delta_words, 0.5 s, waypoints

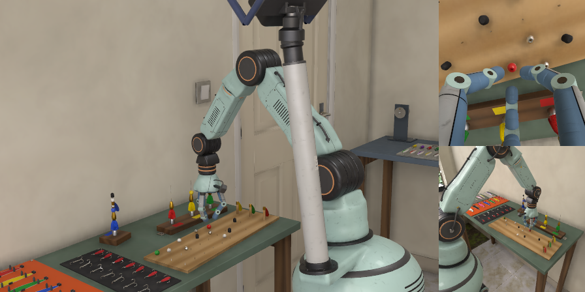R -51 623 1732, 0 100 -1, -100 0 -9, 25, tips 0 -20 146, 18 10 146, -18 10 146. Base. Camera 679, -1 22 98, 100 2 0

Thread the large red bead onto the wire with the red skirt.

R down 26 tipaway 0 close 1t500501500i500500500m500500500 B500500500
